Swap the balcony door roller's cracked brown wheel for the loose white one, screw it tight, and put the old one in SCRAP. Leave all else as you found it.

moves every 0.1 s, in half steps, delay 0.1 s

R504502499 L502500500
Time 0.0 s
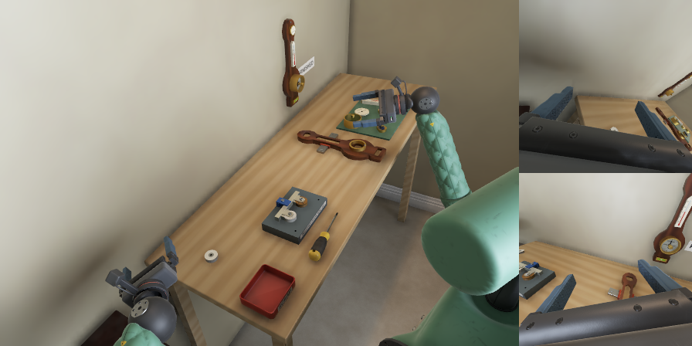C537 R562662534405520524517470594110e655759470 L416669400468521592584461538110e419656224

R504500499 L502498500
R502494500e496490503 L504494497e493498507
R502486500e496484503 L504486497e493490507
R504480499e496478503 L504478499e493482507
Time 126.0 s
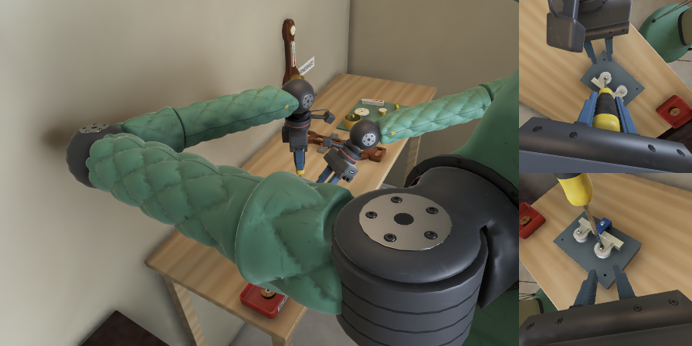C537 R526696476436574481471500596030e684628485 L513667471500600500479500402029e420591389

L497506496500606500500e503486506
L497506496500608500500
L499506496500608502500
L497506496500608500500
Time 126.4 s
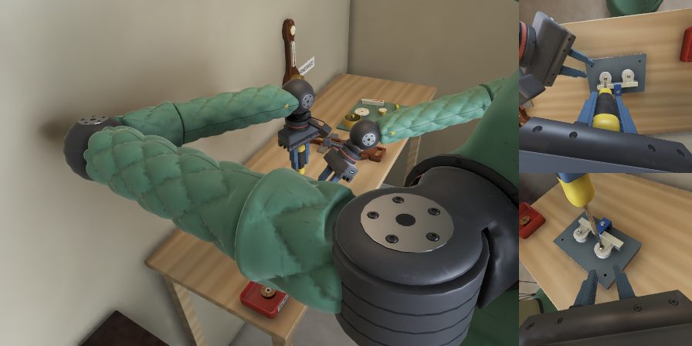C537 R526695476436574481471500596030e684628485 L512667471500600500415500447029e420587389

L497506496500608500500
L497506496502606500500e505488507
L497506496500600500500
L500506498500564500500
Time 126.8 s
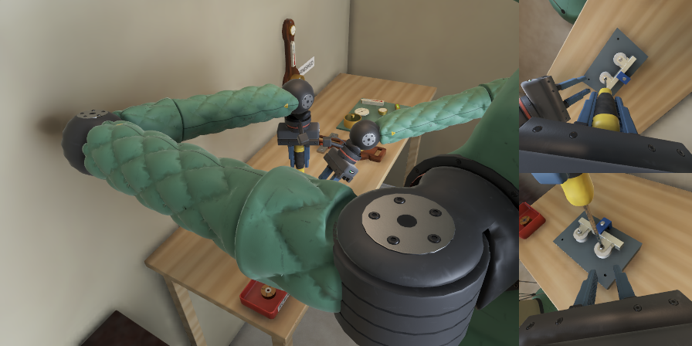C537 R526696476436574481471500596030e684628485 L512667471500600500403500525029e420584390

L499506496
hold
hold
L499500496502492500500
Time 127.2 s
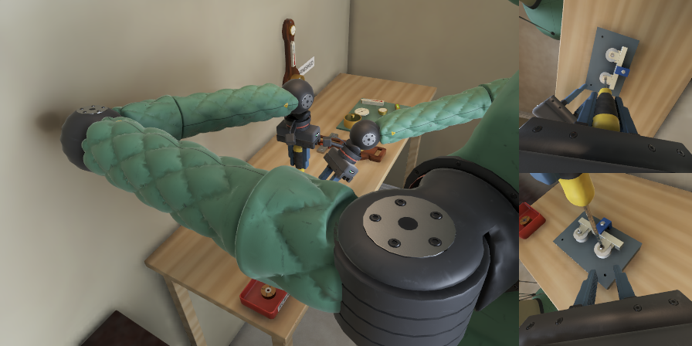C537 R526696476436574481471500596030e684628485 L512667471500600500414500551029e420583390

L499494496500478500500
L500492498500446500500
L502494498500414500500
L501498496502398500500
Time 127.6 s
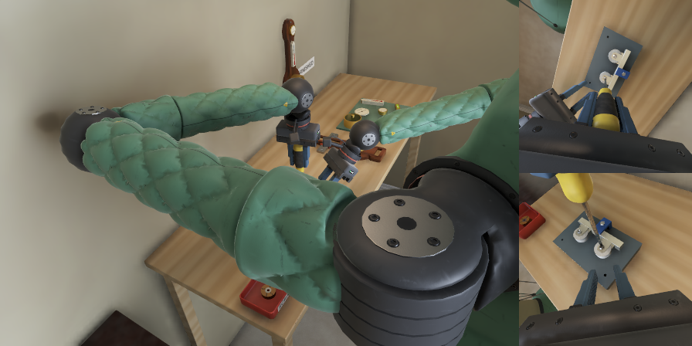C537 R526696476436574481471500596030e684628485 L512666471500600500405500532029e420583390

L499500496502394500500e502510502
L500502498500396500500
L500500498500396500500
L502502498500394500500
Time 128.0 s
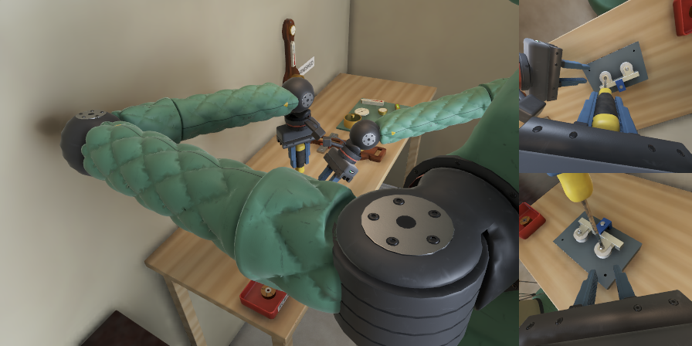C537 R526695476436574481471500596030e684628485 L512666471500600500410500456029e420585389

L500500498502394500500
L500500498502394500500
L500500498500394500500e502514502
L500502498500394500500
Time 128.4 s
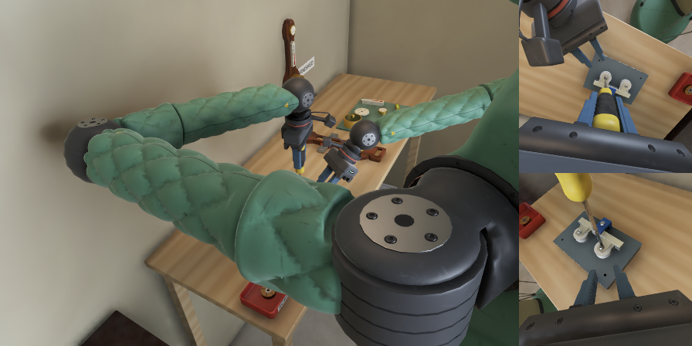C537 R526696476436574481471500596030e684628485 L512666471500600500469500405029e419589389

L500502498502396500500
L500502498502396500500
L499500496500394500500
L499500496500396500500e505512503
